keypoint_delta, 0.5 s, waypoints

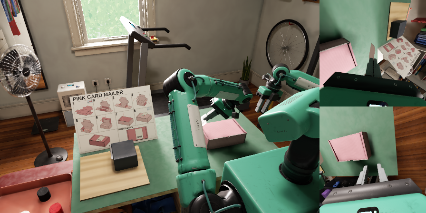R 498 650 965, -26 97 -6, 94 26 23, 28. L 213 656 910, -68 72 11, -72 -69 4, 0. Base. Camera 844, -1 54 84, 100 2 0

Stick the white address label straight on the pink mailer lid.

R500500500 L568548451543447641528454628 B500500500
